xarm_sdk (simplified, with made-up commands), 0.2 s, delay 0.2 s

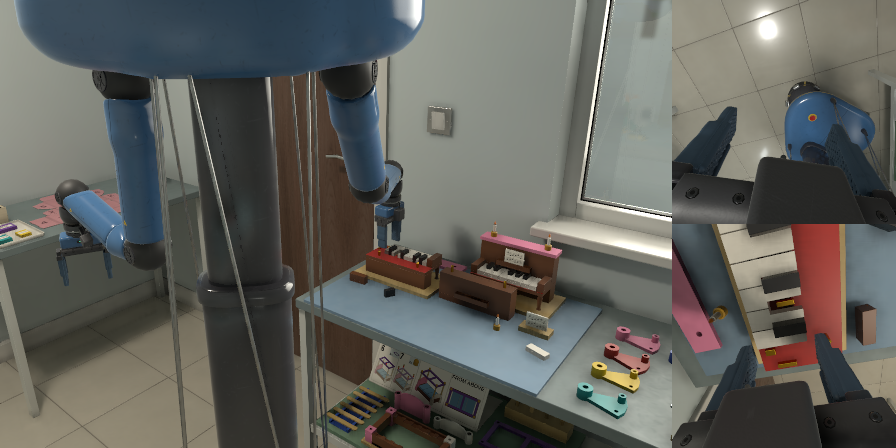R 569 -399 846, 0 -1 -100, -70 71 -1, 62. L 310 440 899, 0 0 -100, 30 -95 0, 94. Base. Camera -1088 -81 1563, 93 -8 -37, -9 -100 -1
right.set_servo_cartesian([569.1, -399.3, 846.1, -179.7, -0.2, -135.5])
right.set_gripper_position(564)
left.set_servo_cartesian([310.5, 439.7, 898.9, 180.0, 0.1, 17.3])
left.set_gripper_position(850)
base.move(0.0, 0.0, 0.0)

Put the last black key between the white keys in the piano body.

right.set_servo_cartesian([513.7, -391.1, 875.8, -179.7, 0.1, -144.2])
right.set_gripper_position(365)
left.set_servo_cartesian([310.2, 439.7, 899.0, 179.9, 0.0, 17.3])
base.move(-0.1, -0.1, 0.0)
